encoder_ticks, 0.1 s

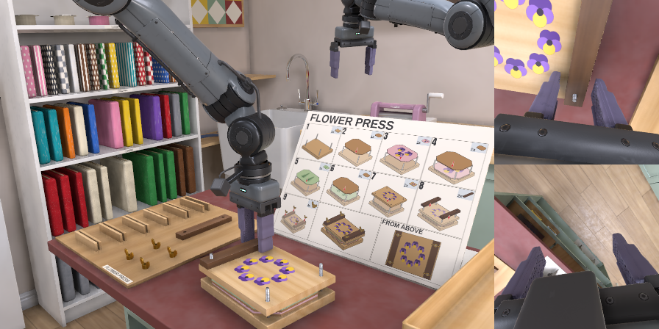R joints 43 -6 -12 68 0 -102 14, 662 -126 1200, 16 -3 -99, -2 -100 3, 94. L joints 54 54 -115 107 -39 -33 64, 259 281 922, 0 -1 -100, 92 39 0, 44. Torso joints 772. Base. Camera -509 491 1286, 94 -24 -26, -26 -96 -4
2533,1980,1908,2819,2052,888,2208,94,2666,2666,740,3261,1599,1673,2776,44,772,0,0,2048

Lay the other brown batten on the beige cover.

2533,1980,1908,2819,2052,888,2208,94,2673,2674,744,3276,1587,1670,2783,44,772,0,0,2048
